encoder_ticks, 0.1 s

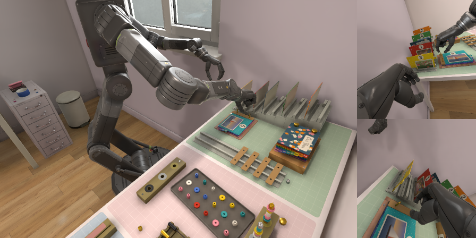R joints 41 59 -71 90 28 -19 37, 521 -309 72, 28 1 -96, 88 39 26, 10, tips 15 29 124, 15 65 125, 6 43 74, -10 40 66, -21 39 59. L joints 41 21 -58 86 52 -44 16, 491 -41 116, -6 -37 -93, -80 58 -18, 31, tips 15 -24 124, 21 -70 125, 4 -69 125, -12 -70 122, -28 -72 109. Torso joints 393. Base. Camera 1 -998 644, 21 77 -60, 95 -31 -7
2516,2723,1244,3077,2369,1832,2471,10,15,29,124,15,65,125,6,43,74,-10,40,66,-21,39,59,2515,2290,1390,3029,2639,1550,2231,31,15,-24,124,21,-70,125,4,-69,125,-12,-70,122,-28,-72,109,393,0,0,2048

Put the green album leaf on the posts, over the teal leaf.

2424,2751,1364,3108,2333,1843,2593,9,15,30,124,15,64,125,6,44,74,-10,40,66,-22,39,59,2515,2290,1390,3028,2639,1550,2231,31,15,-24,124,21,-70,125,4,-70,125,-12,-70,122,-28,-72,109,393,0,0,2048
